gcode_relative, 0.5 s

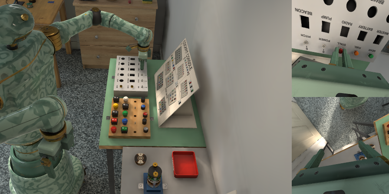R 424 -308 259, 0 0 -100, 0 100 0, 110. L 461 522 47, -1 1 -100, -28 96 1, 13. Base. Camera 763 -707 969, -15 72 -68, 96 26 5

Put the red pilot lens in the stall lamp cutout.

T2 G91 G1 X0.6 Y0.3 Z-17.7 A0.0 B0.0 C0.0 S0.0
